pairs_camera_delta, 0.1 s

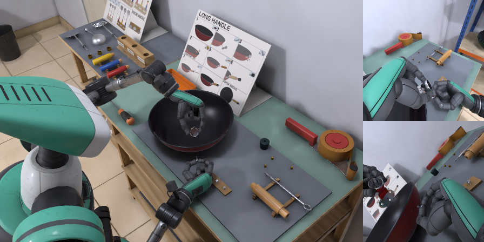R 54 127 1153, -6 -65 76, 99 -10 -1, 0, tips 18 35 106, 19 55 108, 7 45 64, -10 42 58, -22 41 52. L 41 29 1096, 12 98 14, -99 12 0, 12, tips 15 -27 124, 15 -64 125, 7 -45 63, -10 -42 56, -22 -42 51. Base. Camera 952, -8 -73 -68

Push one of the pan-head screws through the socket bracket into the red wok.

R: position x=+0 y=+0 z=+0 rotation rx=+0.0 ry=+0.0 rz=+0.0 thumb thumb_x=+0 thumb_y=+4 thumb_z=-2 index index_x=+1 index_y=-4 index_z=-2 middle middle_x=+0 middle_y=+0 middle_z=+0 ring ring_x=+0 ring_y=+0 ring_z=+0 little little_x=+1 little_y=+0 little_z=+0 | L: position x=+0 y=+32 z=-14 rotation rx=-0.3 ry=+0.8 rz=+0.4 grip=-12 thumb thumb_x=+1 thumb_y=-12 thumb_z=-3 index index_x=+2 index_y=+12 index_z=-3 middle middle_x=+0 middle_y=+0 middle_z=+0 ring ring_x=+0 ring_y=+0 ring_z=+0 little little_x=+0 little_y=+0 little_z=+0 | base forward=+0 left=+0 turn_left=+0.0
